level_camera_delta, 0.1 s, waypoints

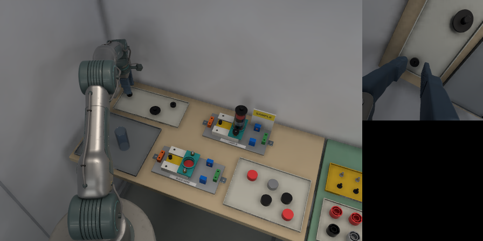R -265 1198 1090, 3 100 0, -12 0 -99, 36. Base. Camera 1261, -2 79 61, 100 2 0

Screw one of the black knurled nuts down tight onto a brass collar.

R496520506500501503500 B501501500
